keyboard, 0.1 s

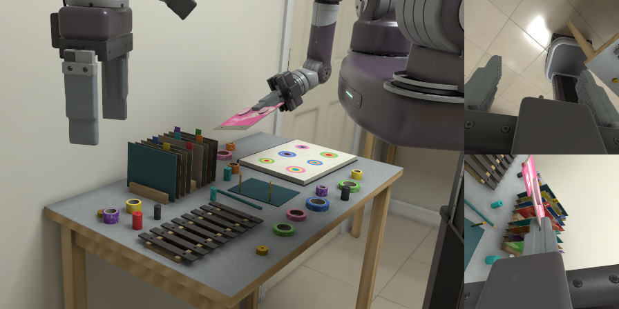R 87 298 1251, -71 39 -59, -47 -88 -2, 1. L -138 154 548, 0 100 0, 8 0 100, 94. Base. Camera 515, 2 32 95, 100 -6 0

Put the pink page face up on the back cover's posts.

R> d12 f19 w2 i2 q5 j3 x1
